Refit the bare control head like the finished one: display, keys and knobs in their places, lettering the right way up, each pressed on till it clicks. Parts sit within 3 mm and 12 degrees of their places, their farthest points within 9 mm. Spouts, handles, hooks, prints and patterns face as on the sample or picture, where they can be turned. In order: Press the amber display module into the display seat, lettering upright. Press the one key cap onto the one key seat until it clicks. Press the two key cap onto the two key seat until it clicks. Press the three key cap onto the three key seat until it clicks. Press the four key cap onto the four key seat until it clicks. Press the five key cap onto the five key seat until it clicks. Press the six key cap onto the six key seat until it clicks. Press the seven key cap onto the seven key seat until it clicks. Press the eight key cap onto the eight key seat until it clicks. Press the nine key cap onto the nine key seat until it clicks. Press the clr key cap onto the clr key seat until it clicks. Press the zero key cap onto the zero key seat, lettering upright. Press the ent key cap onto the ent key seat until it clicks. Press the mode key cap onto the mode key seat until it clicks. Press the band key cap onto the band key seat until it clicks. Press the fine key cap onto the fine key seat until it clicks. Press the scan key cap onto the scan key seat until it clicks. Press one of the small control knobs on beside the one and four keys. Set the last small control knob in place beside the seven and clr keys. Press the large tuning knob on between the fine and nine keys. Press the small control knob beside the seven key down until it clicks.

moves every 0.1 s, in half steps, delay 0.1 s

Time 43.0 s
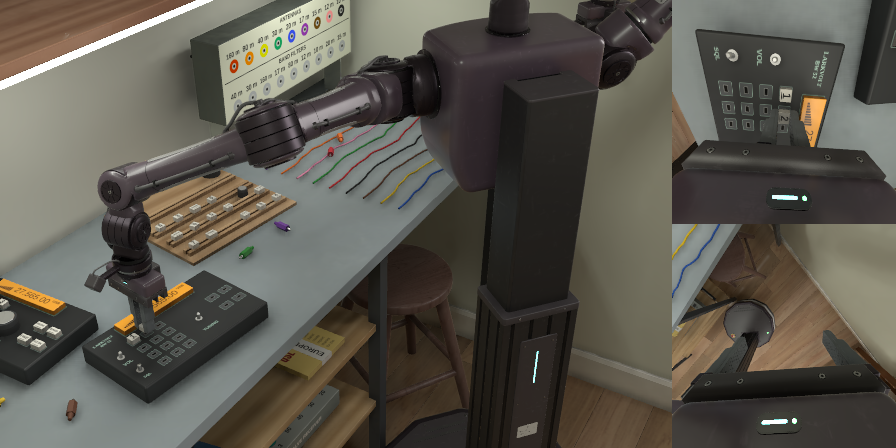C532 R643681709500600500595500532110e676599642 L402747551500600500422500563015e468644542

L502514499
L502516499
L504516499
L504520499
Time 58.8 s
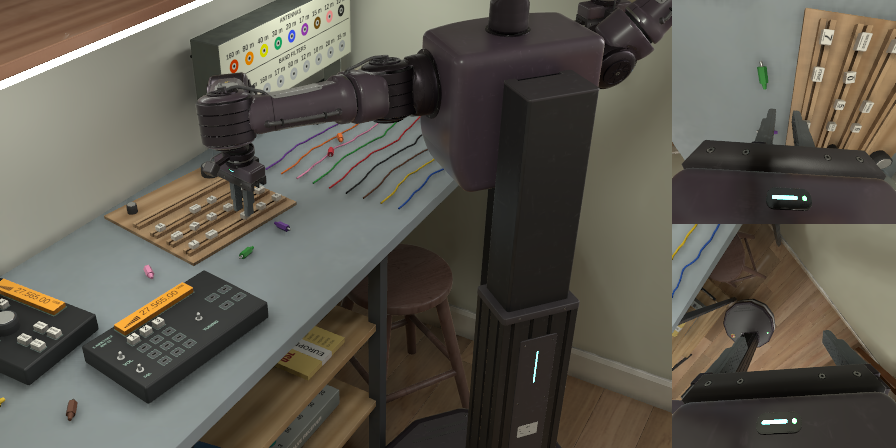C532 R643681709500600500595500532110e676599642 L441741647499600506423495563023e447651569

L546508615496500500500
L543508606496502500500e484512626
L537508591496502500500e495502611
L527512571496500500500
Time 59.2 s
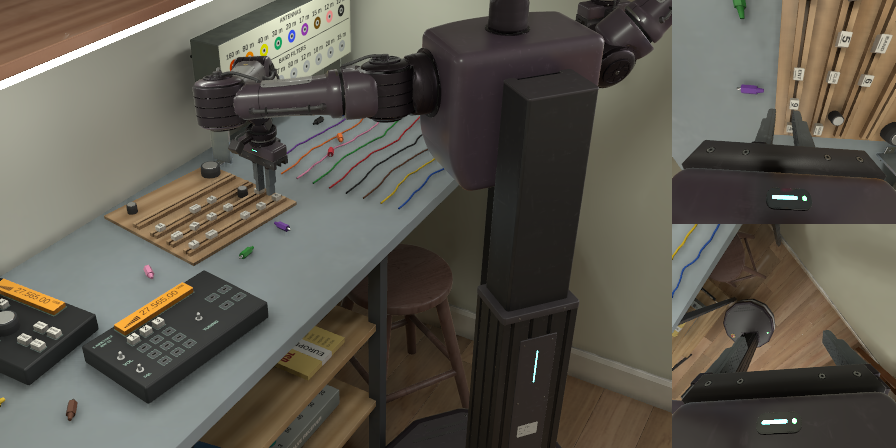C532 R643681709500600500595500532110e677599642 L450743672499600502423498564023e441655597

L521518550
L513522527
L504520511500500500500
L501512504
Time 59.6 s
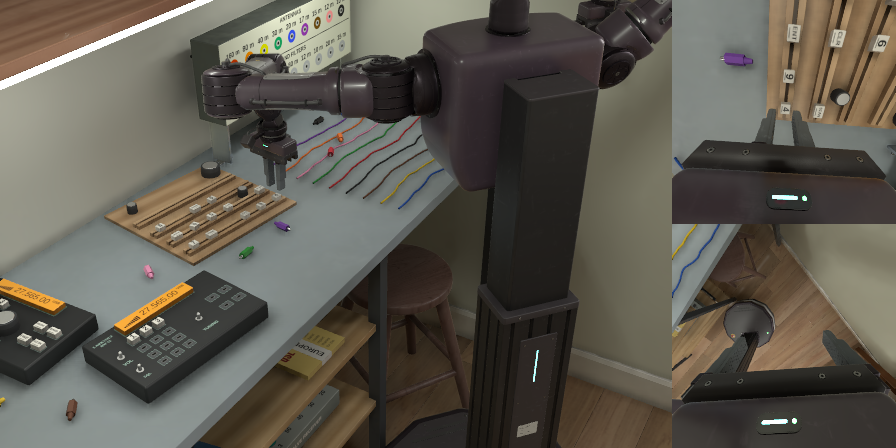C532 R643681709500600500595500532110e677600641 L454747682500600500423500564023e442656612

L502504499
hold
hold
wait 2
L499500496
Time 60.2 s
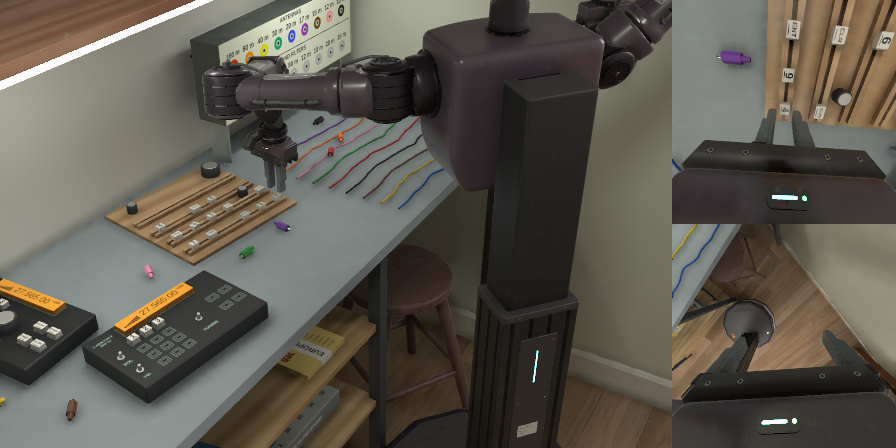C532 R643681709500600500595500532110e677600642 L454749682500600500423500564023e442657613

hold
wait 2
L501500497
L499504498
L499514498500502500500
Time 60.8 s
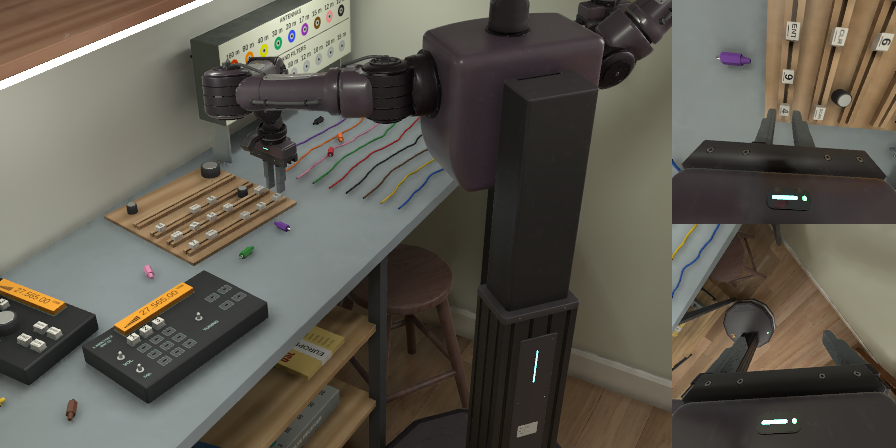C532 R643681709500600500595500532110e677600642 L454749682500600500423500564023e442657613

L500520500
L499522498
L501520497
L501512497
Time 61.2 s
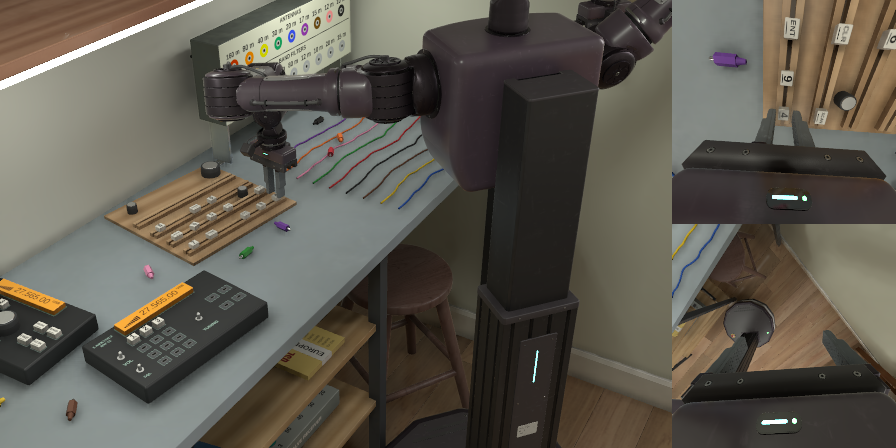C532 R643681709500600500595500532110e677600642 L454753682500600500423500564023e443659614

hold
hold
L502498499500500500477
hold
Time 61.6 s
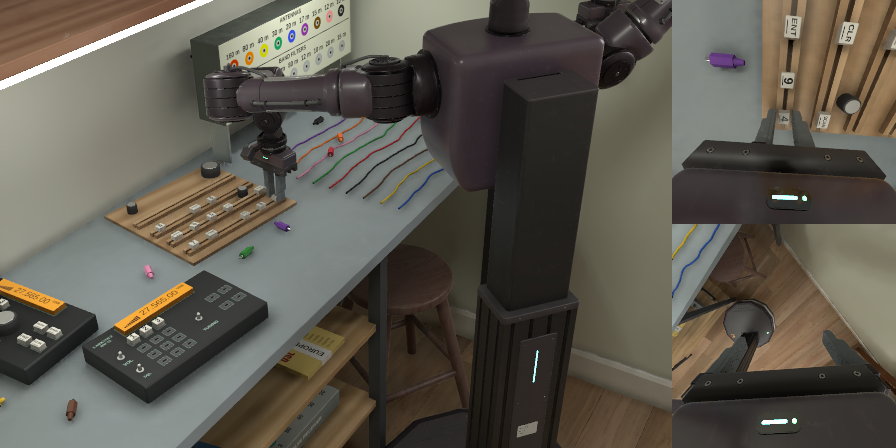C532 R643681709500600500595500532110e677600642 L454755682500600500423500564023e443659614

hold
hold
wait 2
L501494497
L501486497
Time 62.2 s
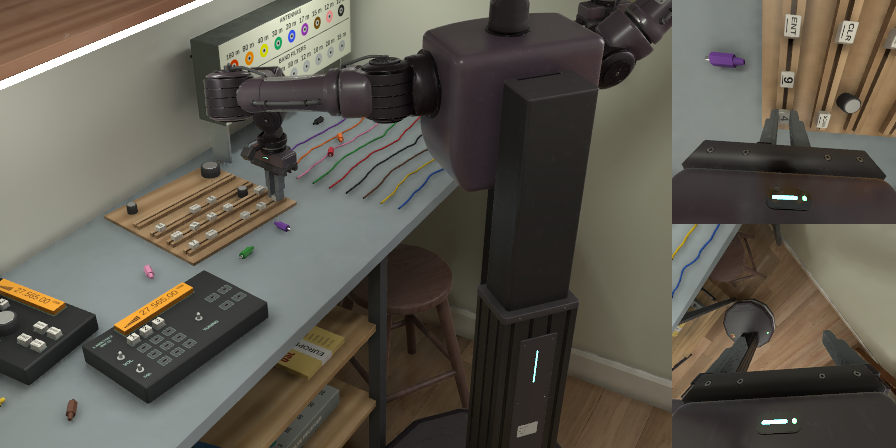C532 R643681709500600500595500532110e677600642 L454755682500600500423500564015e443659614

L499470496
L498454494
L496446484502500499500
L491448471504500499500
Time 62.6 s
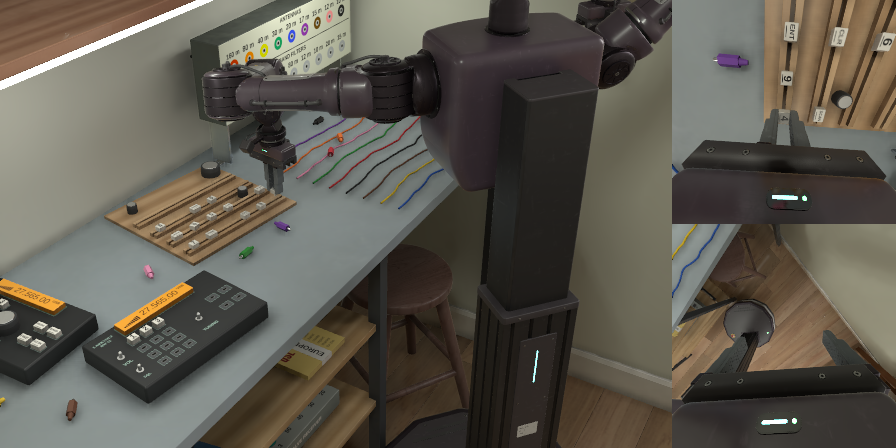C532 R643681709500600500595500532110e677600642 L454748682500600500423500564015e442657613

L483460451506500500500
L478476431507500502500
L470484411509500501500
L463488392509500501500
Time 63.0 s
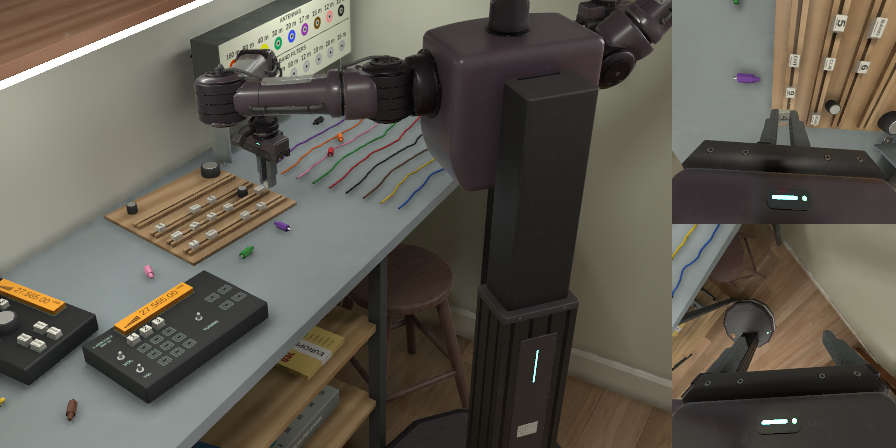C532 R643681709500600500595500532110e677600642 L450740672500600504423497564015e441654598

L459490383509500501500
L457490377506500500500
L458490375506498500500e559488379
L458492375e567494389
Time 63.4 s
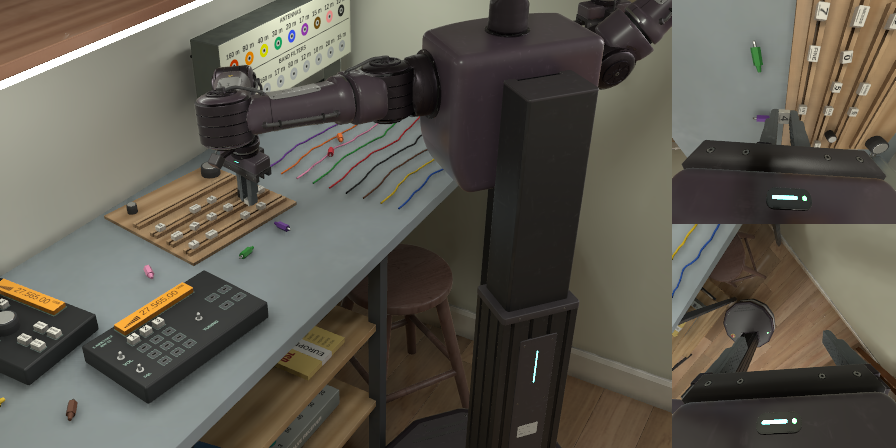C532 R643681709500600500595500532110e677600642 L441738646499599511423492564015e448651568

L458496375503500501500e570492409
L458498375e570486420
L456498373e566484436
L456498373e559482452
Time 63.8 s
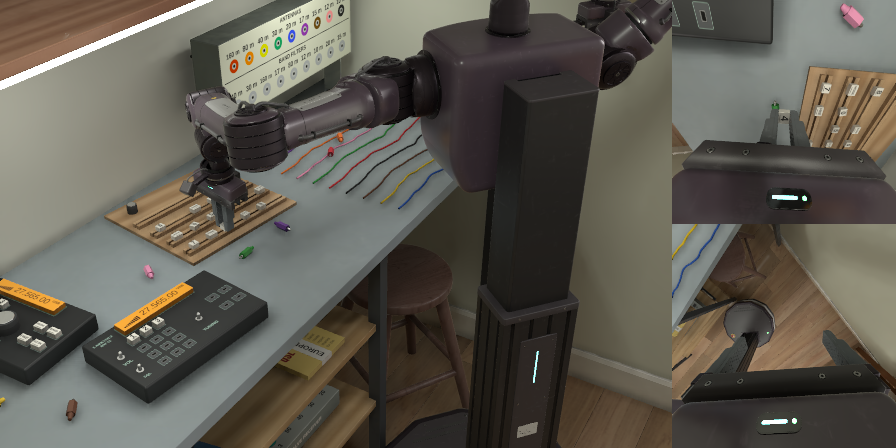C532 R643681709500600500595500532110e676599642 L431737619499599514423490563015e464649546

L458500373e553484460
L458502373497498499500e539486474
L460504372496498500500
L459506370494500500500
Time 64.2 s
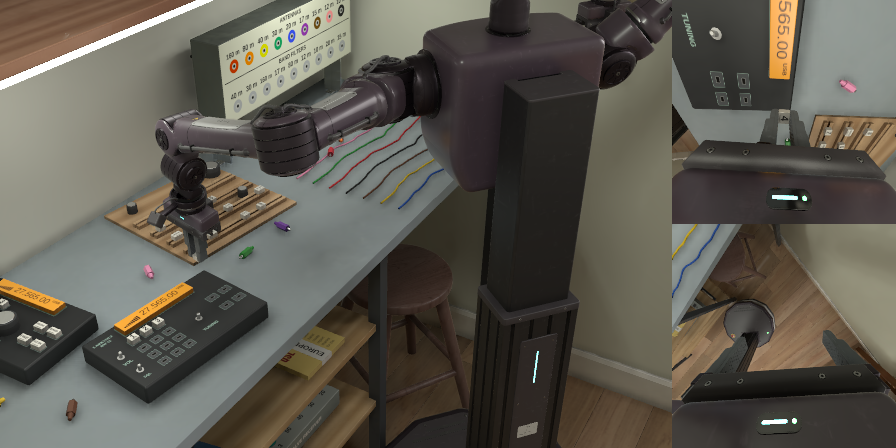C532 R643681709500600500595500532110e676600642 L421737590499599513423491563015e475645537

L458508373491500499500
L458508375491500499500e493492505
L462508384489500500500
L468508399489500500500
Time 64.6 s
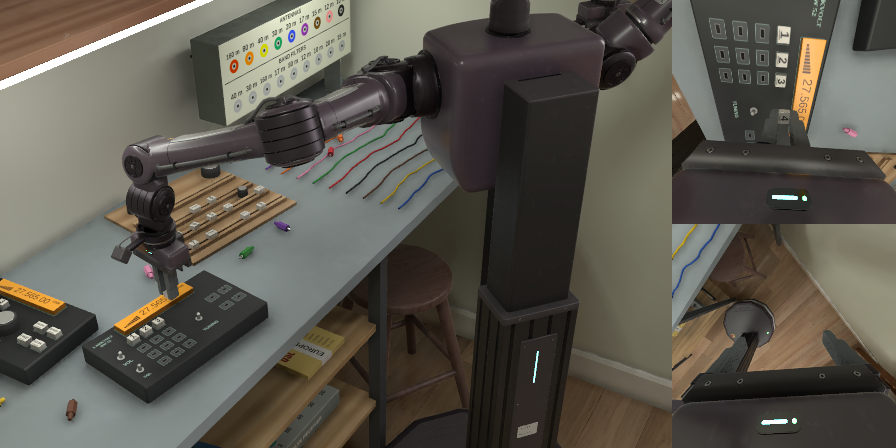C532 R643681709500600500595500532110e676599642 L411739562500600508423495563015e476642537

L476508419492500501500
L481506439492500501500
L489504461
L497504480
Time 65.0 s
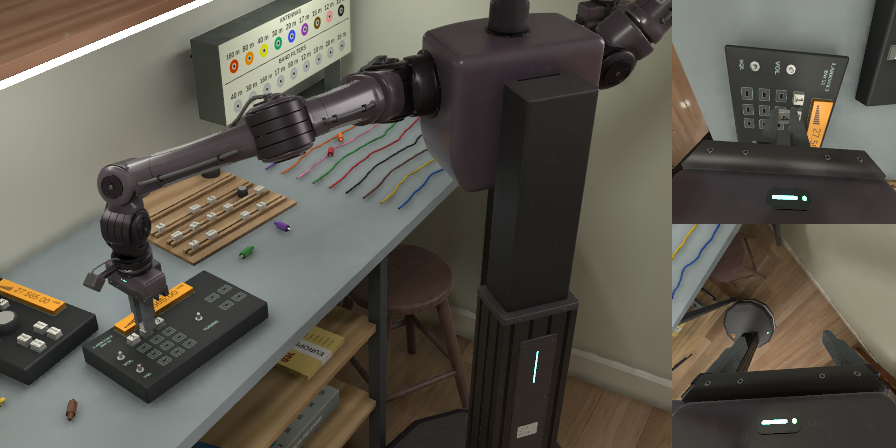C532 R642681709500600500595500532110e676599642 L405741545500600502423499563015e472641540

L500508489498500501500
L501512497
L500508500
L502502499
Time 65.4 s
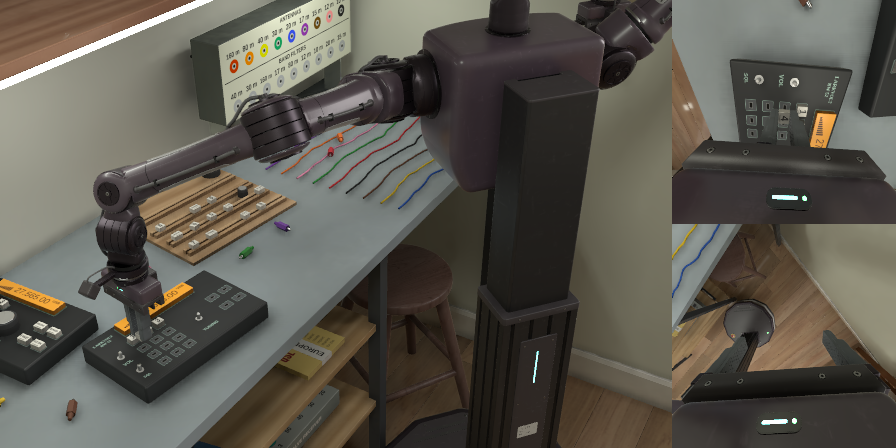C532 R643681709500600500595500532110e676599642 L403743540500600500423500563015e470642541

L504500500
hold
hold
hold
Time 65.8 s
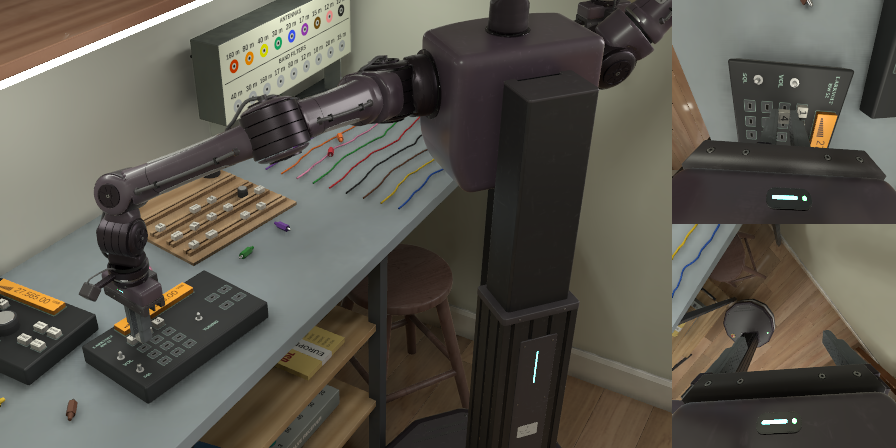C532 R643681709500600500595500532110e676599642 L403744540500600500423500563015e470642541

hold
hold
L503498501
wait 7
L502498499500498500500
L501502497
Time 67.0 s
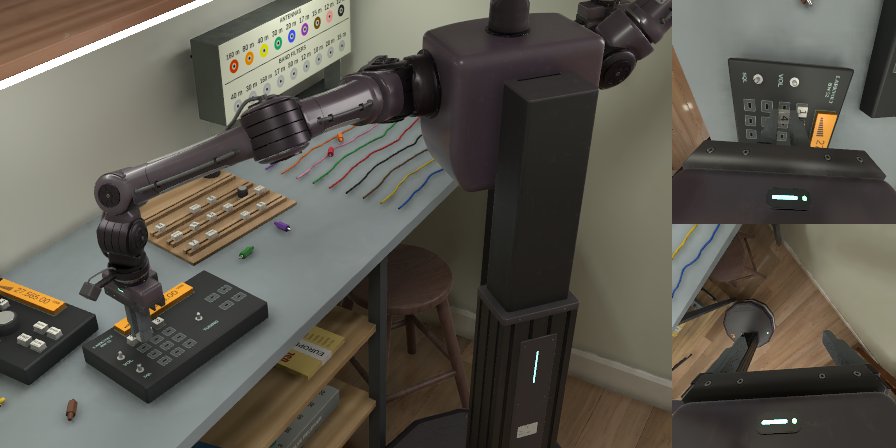C532 R643681709500600500595500532110e676599642 L403744541500600500423500563015e470642541

L501508497
L502512499
L503514501
L502514499
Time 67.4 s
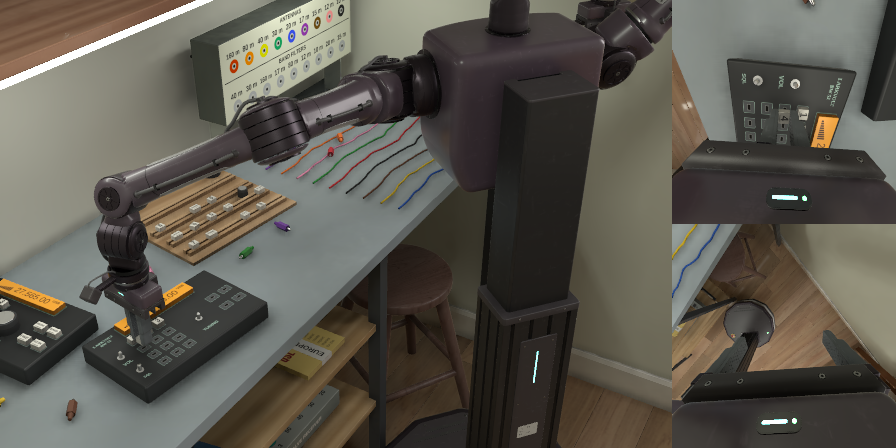C532 R643681709500600500595500532110e676599642 L403746540500600500422500563015e470643541

L502512499
L502512499
L502516499
L502516499
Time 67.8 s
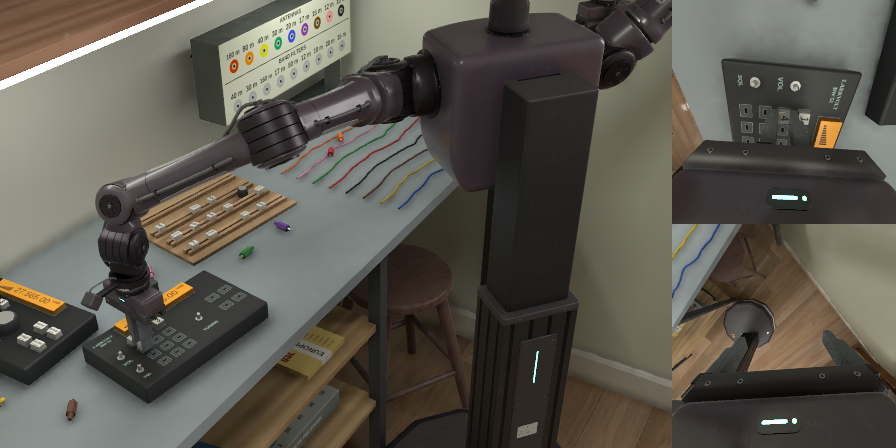C532 R643681709500600500595500532110e676599642 L403749540500600500422500563015e469644541

L504520499
L504522499
hold
hold
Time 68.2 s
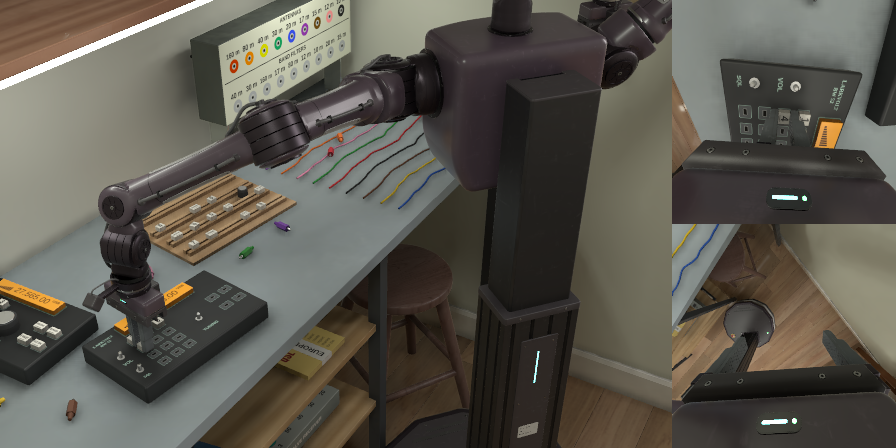C532 R643682709500600500595500532110e676599642 L403749540499600500422499563016e469645542

L502518499
hold
hold
L502512499
L504508499
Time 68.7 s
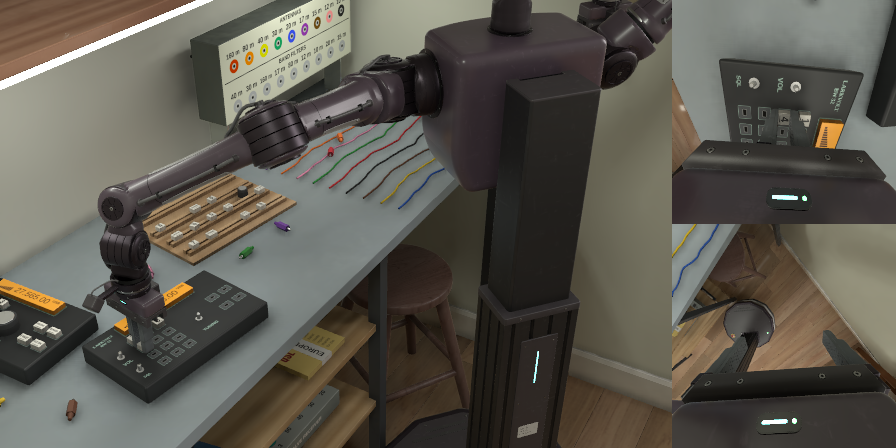C532 R643682709500600500595500532110e676599642 L403750540499600500422500563015e468645542

L504504499500500500500
L504500499500500500510
L504498499500500500505
hold
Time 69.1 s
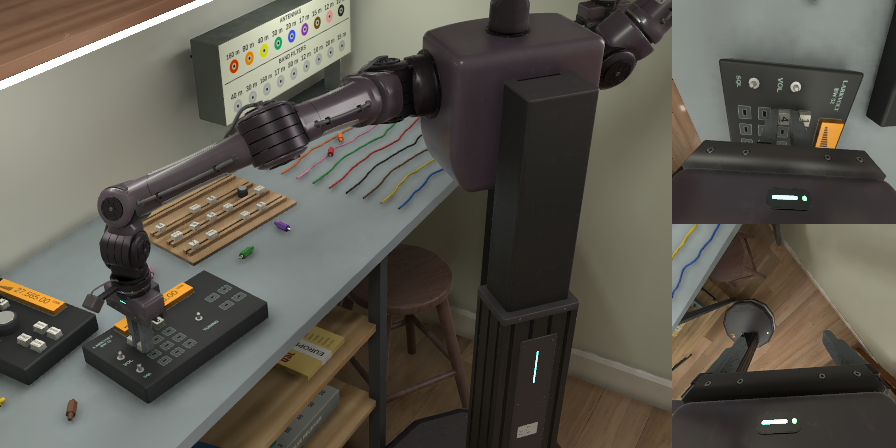C532 R643681709500600500595500532110e676599642 L403750540500600500422500563015e469645541

hold
L501498502
hold
hold
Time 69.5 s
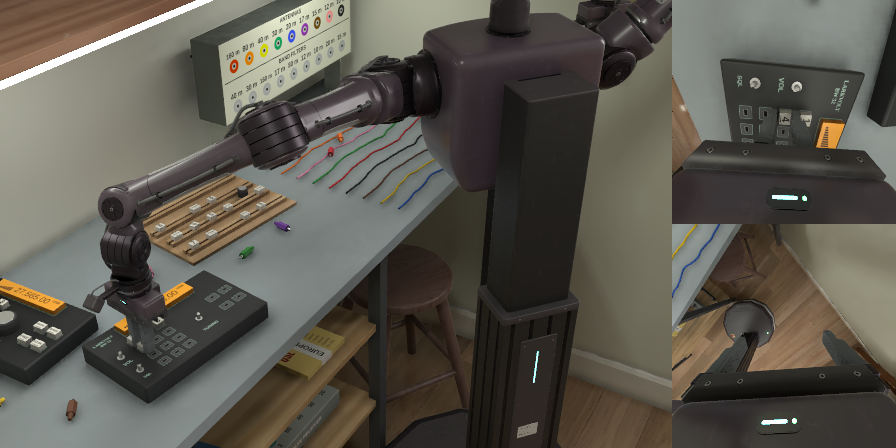C532 R643681709500600500595500532110e676599642 L403750540500600500422500563020e469644541

hold
hold
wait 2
L502494499
L502488499
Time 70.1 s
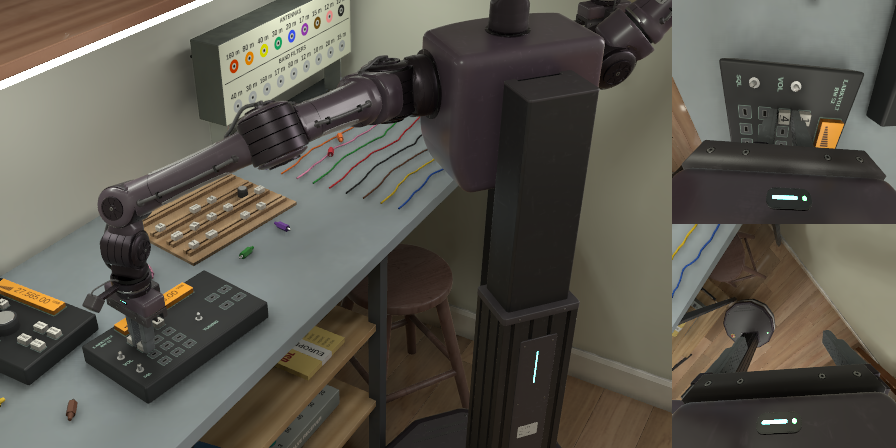C532 R643681709500600500595500532110e676599642 L403750541500600500422500563020e469644541

L503478501
L504472505500500500503
L505474518503500501500e512498491
L505482535
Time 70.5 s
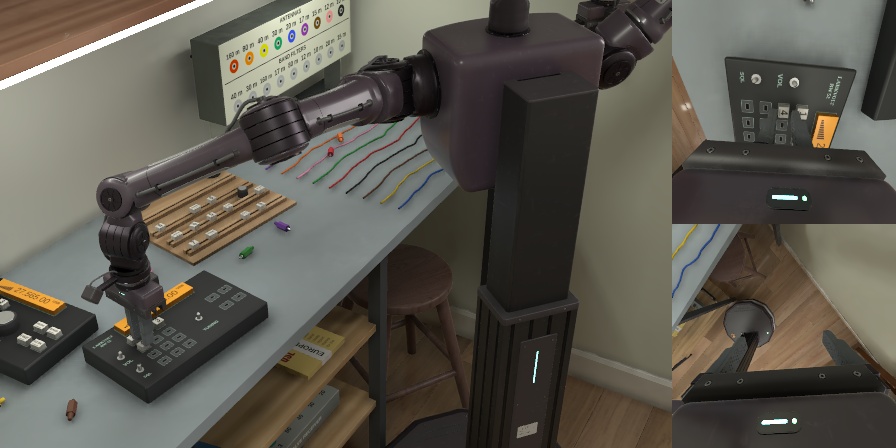C532 R642681709500600500595500532110e676599642 L403746541500600500422500563020e470642541

L508488559505500502500
L512490581505500502500
L513490602505500502500
L513488619505500502500
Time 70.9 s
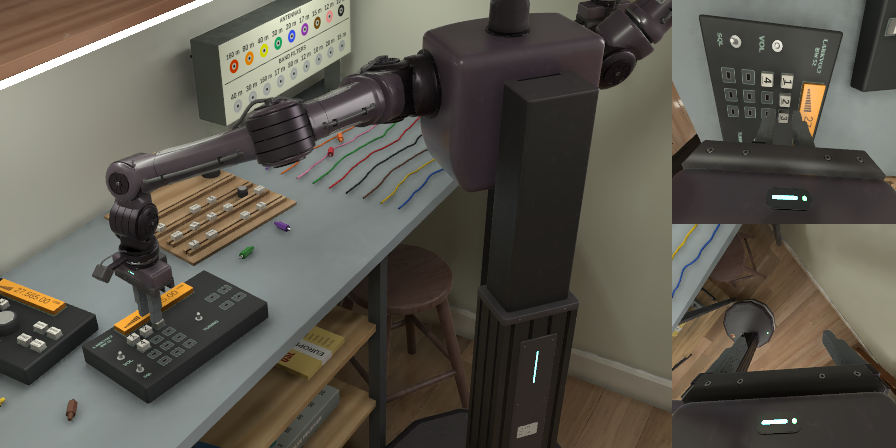C532 R643681709500600500595500532110e676599642 L405742557498600503422496563023e472642539

L516490625505502502500e485512510
L516492627e476520516
L516494627503500501500e465520526
L514496627e456518536
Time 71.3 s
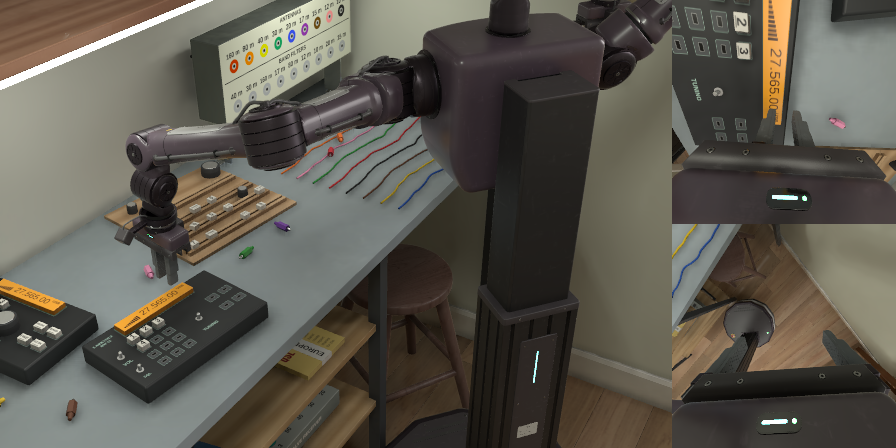C532 R643681709500600500595500532110e676600642 L408741585497600506423493563023e469645541

L516498625
L517498624
L517500624500502500500
L517502624
